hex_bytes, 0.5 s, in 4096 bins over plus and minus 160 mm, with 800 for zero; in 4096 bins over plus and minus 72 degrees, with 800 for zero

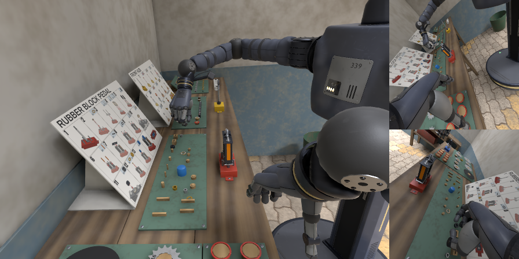R -56 359 827, 1 100 0, -28 0 -96, 9, tips 17 30 107, 18 64 108, 6 43 74, -10 41 66, -22 39 59. L 133 306 283, -1 100 0, 20 0 -98, 96, tips 15 12 123, 21 -106 124, 4 -106 125, -13 -107 122, -28 -104 102. Base. Camera 447, -3 42 91, 100 7 0

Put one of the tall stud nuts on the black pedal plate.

5D5601A957F77F9689E8B800800800800800800800800800800800800800800800800800800800800800000800800800800800800800800800800800800800800800800800800
